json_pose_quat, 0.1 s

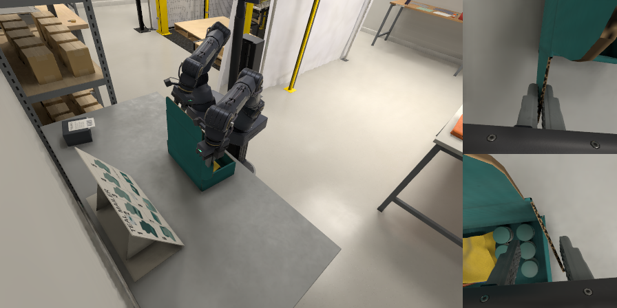R 453 47 218, 36 -10 -93, -26 -97 1, 45. L 571 352 218, -2 -14 -99, -98 17 0, 4. Base. Camera 1066 757 885, -61 -39 -69, -61 78 10
{"right": {"position": [0.453, 0.047, 0.218], "rotation": [0.027, 0.973, -0.127, 0.190], "gripper": 0.045}, "left": {"position": [0.571, 0.352, 0.218], "rotation": [0.053, 0.641, -0.764, 0.044], "gripper": 0.004}, "base": [0.000, 0.000, 0.000]}

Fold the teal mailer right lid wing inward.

{"right": {"position": [0.452, 0.041, 0.217], "rotation": [0.016, 0.979, -0.080, 0.187], "gripper": 0.059}, "left": {"rotation": [0.054, 0.641, -0.764, 0.044], "gripper": 0.007}}
